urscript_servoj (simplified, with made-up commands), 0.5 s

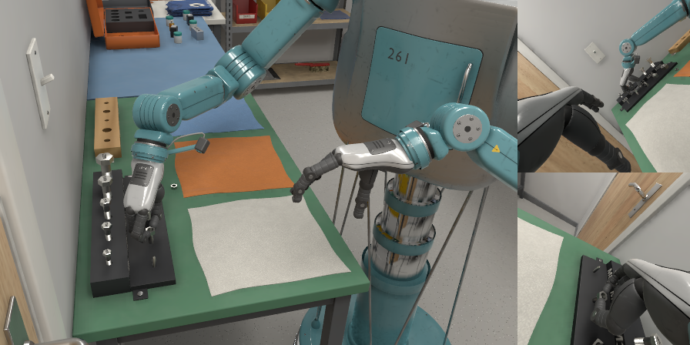R joints 32 29 -22 81 43 -61 -13, 557 -268 850, 0 0 -100, 90 43 0, 5, tips 18 32 107, 18 60 108, 7 44 64. L joints 23 27 -47 131 12 -61 24, 407 10 982, 32 -27 -91, -69 59 -42, 96, tips 15 12 123, 21 -106 124, 4 -106 125. Torso joints 363. Base. Camera 971 323 1430, -66 -54 -53, -65 76 4
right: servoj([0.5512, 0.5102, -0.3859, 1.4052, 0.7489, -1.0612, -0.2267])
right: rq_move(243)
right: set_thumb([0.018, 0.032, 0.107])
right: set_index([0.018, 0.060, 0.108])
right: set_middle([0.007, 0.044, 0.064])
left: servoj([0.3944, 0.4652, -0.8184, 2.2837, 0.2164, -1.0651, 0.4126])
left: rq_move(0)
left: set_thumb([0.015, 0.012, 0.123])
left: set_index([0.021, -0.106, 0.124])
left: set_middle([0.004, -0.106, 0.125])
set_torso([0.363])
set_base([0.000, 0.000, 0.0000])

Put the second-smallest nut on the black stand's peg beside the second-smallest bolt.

right: servoj([0.5478, 0.5030, -0.3892, 1.3807, 0.7490, -1.0394, -0.2402])
right: rq_move(254)
right: set_thumb([0.019, 0.035, 0.106])
right: set_index([0.019, 0.056, 0.106])
